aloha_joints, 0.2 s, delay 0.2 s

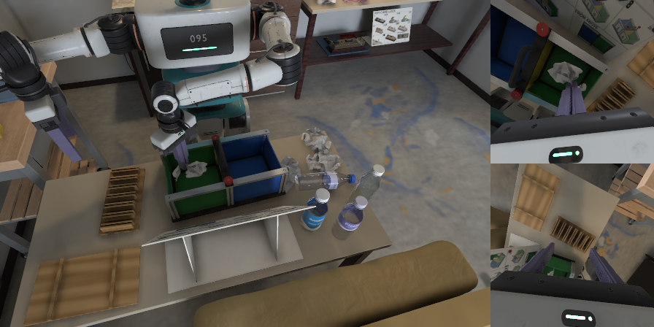R joints 85 74 -59 114 -80 115 -66, 367 -371 1082, 0 0 -100, -95 -30 0, 90. L joints 97 -5 -98 86 -82 82 -47, 377 -102 946, 0 0 -100, 69 -72 0, 2. Torso joints 384. Base. Camera 928 -20 1616, -61 13 -79, 19 98 1
[1.695, -0.087, -1.712, 1.495, -1.436, 1.433, -0.815, 0.02, 1.492, 1.293, -1.026, 1.984, -1.391, 2.010, -1.154, 0.70, 0.384, 0.000, 0.000, 0.000]

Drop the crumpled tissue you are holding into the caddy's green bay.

[1.580, -0.105, -1.816, 1.470, -1.540, 1.328, -0.810, 0.00, 1.491, 1.293, -1.026, 1.984, -1.391, 2.010, -1.155, 0.70, 0.384, 0.000, 0.000, 0.000]
